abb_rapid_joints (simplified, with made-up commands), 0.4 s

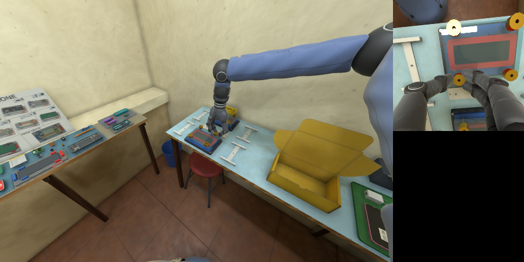R joints 109 23 -110 103 -74 15 118, 746 -39 65, -1 0 -100, 64 77 0, 17, tips 0 -22 176, 15 17 177, -15 18 178. Torso joints 555. Base. Camera 141 7 580, 76 10 -64, 12 -99 0
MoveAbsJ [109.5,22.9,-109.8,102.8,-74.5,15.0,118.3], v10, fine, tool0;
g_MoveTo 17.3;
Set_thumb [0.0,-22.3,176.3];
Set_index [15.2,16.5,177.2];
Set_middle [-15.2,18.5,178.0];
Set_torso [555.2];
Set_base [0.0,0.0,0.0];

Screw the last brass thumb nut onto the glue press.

MoveAbsJ [107.5,23.2,-107.1,102.6,-77.0,13.4,155.8], v30, fine, tool0;
g_MoveTo 2.4;
Set_thumb [0.0,-18.8,175.3];
Set_index [15.2,15.0,176.7];
Set_middle [-15.2,16.0,177.0];
Set_torso [556.2];
Set_base [0.0,-0.1,0.0];
